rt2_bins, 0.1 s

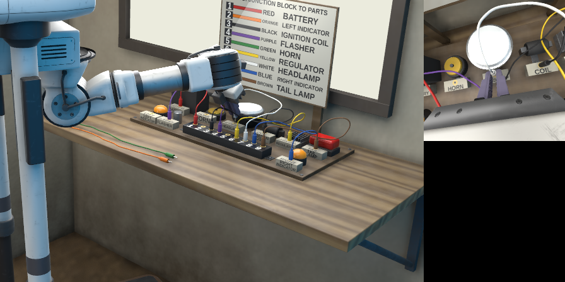R 868 269 76, 52 19 -83, 35 -94 0, 10. Base. Camera -218 -1372 727, 49 80 -36, 86 -51 5

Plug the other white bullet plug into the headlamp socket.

0 128 128 126 128 128 128 255 128 128 128
